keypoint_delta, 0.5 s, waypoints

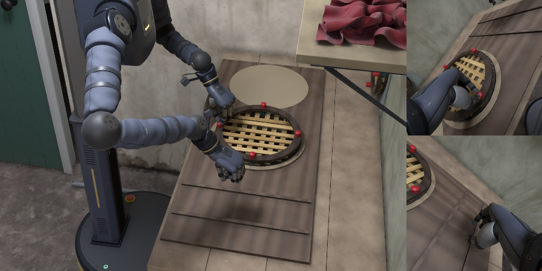R 75 1159 1210, 0 100 0, 98 0 -20, 14, tips 15 26 124, 15 67 126, 6 43 74, -10 40 66, -21 39 60. L 52 1209 1563, 0 100 -1, -74 1 67, 0, tips 15 -37 124, 16 -56 126, 6 -44 74, -10 -40 66, -21 -39 60. Base. Camera 1285, 0 63 77, 100 1 0

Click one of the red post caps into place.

R501500500495501501504501499t500500500i500500500m500500500r500500499l500500500 L500524501495499505502500499t500498501i500500500m500500499r500500500l500500500 B500500500
